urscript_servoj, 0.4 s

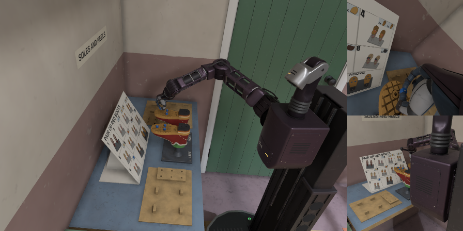R joints 118 61 -131 93 64 -76 98, 525 -424 962, 0 -1 -100, 46 -89 1, 3, tips 15 27 90, 17 48 92, 6 38 53, -9 36 47, -18 35 43. Torso joints 629. Base. Camera 585 691 1676, -10 -82 -56, -100 8 6
servoj([2.0681, 1.0631, -2.2947, 1.6147, 1.1236, -1.3208, 1.7096])
rq_move(246)
set_thumb([0.015, 0.027, 0.090])
set_index([0.017, 0.048, 0.092])
set_middle([0.006, 0.038, 0.053])
set_ring([-0.009, 0.036, 0.047])
set_little([-0.018, 0.035, 0.043])
set_torso([0.629])
set_base([0.000, 0.000, 0.0000])

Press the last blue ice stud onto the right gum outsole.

servoj([2.0349, 1.0571, -2.3024, 1.6305, 1.0698, -1.3025, 1.7584])
rq_move(255)
set_thumb([0.016, 0.034, 0.087])
set_index([0.017, 0.041, 0.088])
set_little([-0.018, 0.034, 0.043])
